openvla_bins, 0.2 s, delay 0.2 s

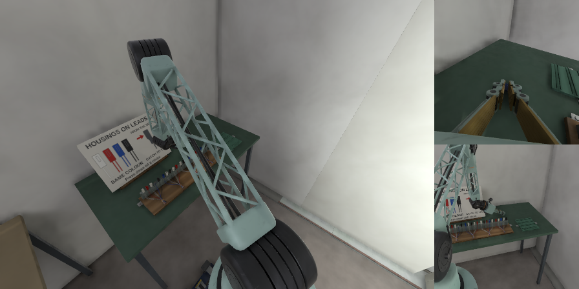R -204 -44 1282, 29 -6 96, 94 22 -27, 10. Camera 820, 0 -76 -65

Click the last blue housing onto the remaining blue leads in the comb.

128 125 125 128 128 128 0
